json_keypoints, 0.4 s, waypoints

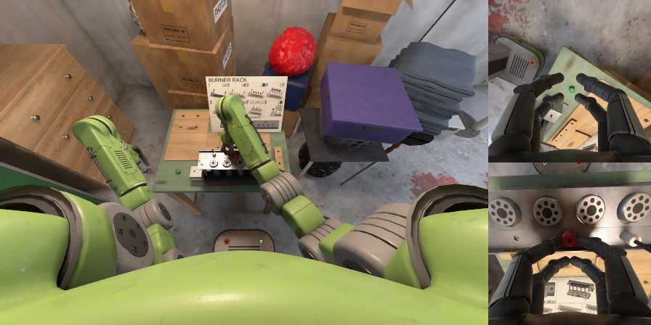R 496 46 154, 0 0 -100, 0 100 0, 20, tips 18 -17 147, 18 19 147, -18 8 144, -18 -7 144. L 400 430 162, 0 0 -100, 86 50 0, 18, tips 19 17 146, 18 -17 146, -18 -17 147, -18 17 146. Base. Head 0 62. Camera 98 2 789, 47 0 -88, 0 -100 0
{"right": {"points": [496.2, 46.1, 274.3, 496.3, 26.4, 154.2, 496.5, 66.5, 154.4], "thumb": [18.1, -17.2, 146.9], "index": [18.4, 18.9, 147.0], "middle": [-18.4, 7.6, 144.0], "ring": [-18.4, -7.2, 143.8]}, "left": {"points": [399.4, 430.3, 282.1, 416.1, 439.4, 162.1, 383.5, 420.3, 162.1], "thumb": [18.7, 17.1, 146.2], "index": [18.4, -16.6, 146.3], "middle": [-18.4, -16.7, 146.8], "ring": [-18.4, 16.9, 146.3]}, "base": [0.0, 0.0, 0.000], "head": [-0.002, 1.083]}

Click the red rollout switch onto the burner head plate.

{"right": {"points": [496.3, 46.3, 274.2, 496.0, 18.7, 154.1, 496.2, 74.5, 154.3], "thumb": [18.1, -25.1, 146.9], "index": [18.4, 26.9, 147.0], "middle": [-18.4, 22.7, 146.0], "ring": [-18.4, -22.9, 145.7]}, "left": {"points": [399.4, 430.5, 282.0, 416.3, 439.5, 162.0, 383.3, 420.3, 162.0], "thumb": [18.7, 16.3, 146.2], "index": [18.4, -16.8, 146.3], "middle": [-18.4, -16.7, 146.9], "ring": [-18.4, 17.0, 146.2]}, "base": [-0.2, -0.1, 0.000]}
